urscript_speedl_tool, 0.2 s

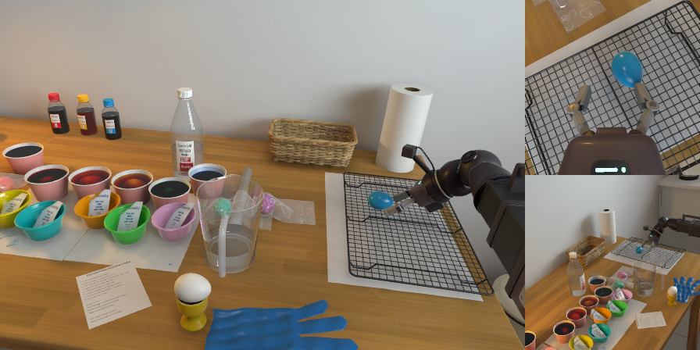R 308 465 721, -60 70 38, 54 1 84, 60. Camera 520, 2 49 87, 100 -5 0

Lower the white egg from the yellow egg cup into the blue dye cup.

speedl(in_tool([0.049, -0.001, -0.048, 0.00, 0.00, 0.00]), a=5)
rq_move(37)
